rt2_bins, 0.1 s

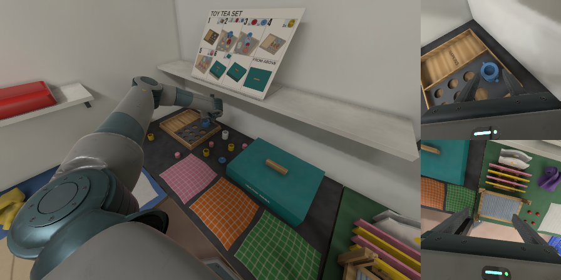R 410 -324 1147, 0 0 -100, 0 -100 0, 128. L 751 574 836, 36 54 -76, 83 -56 -1, 67. Base. Head 38 42. Camera 121 51 1393, 58 46 -67, 62 -79 0

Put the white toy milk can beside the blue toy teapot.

0 128 128 128 128 128 128 0 127 121 129 126 132 115 121 128 128 128 128 128
